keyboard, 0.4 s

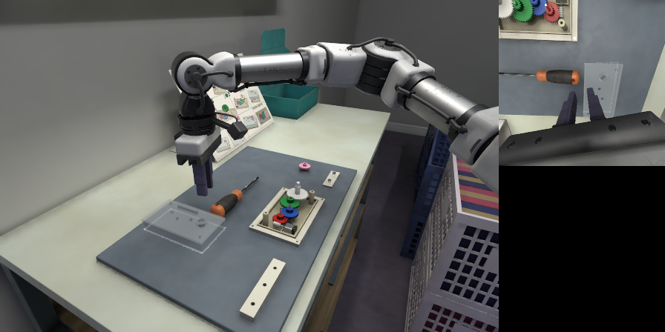R -92 318 517, 2 100 -1, -24 -1 -97, 20. Camera 418, 0 47 88, 100 0 0

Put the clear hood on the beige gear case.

> a32 f13 s9 e12
